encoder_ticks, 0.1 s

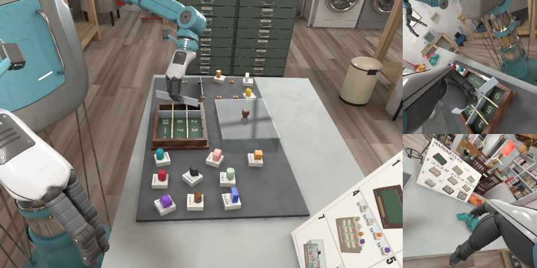R joints 49 33 -36 118 33 -104 45, 484 -190 295, 0 0 -100, 100 0 0, 96, tips 15 -12 123, 21 106 124, 4 106 125. L joints -34 56 18 114 90 -70 -73, 243 373 98, -2 3 -100, -26 97 3, 0, tips 15 -39 124, 21 -53 125, 5 -54 125. Torso joints 455. Base. Camera 721 -289 584, -40 68 -62, 85 52 2
2606,2424,1637,3393,2428,870,2565,96,15,-12,123,21,106,124,4,106,125,1665,2687,2257,3340,3075,1249,1215,0,15,-39,124,21,-53,125,5,-54,125,455,0,0,2048

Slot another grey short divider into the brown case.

2606,2424,1637,3394,2428,870,2566,96,15,-12,123,21,106,124,4,106,125,1716,2640,2181,3380,2932,1352,1444,0,16,-42,123,21,-51,125,5,-53,125,455,0,0,2048
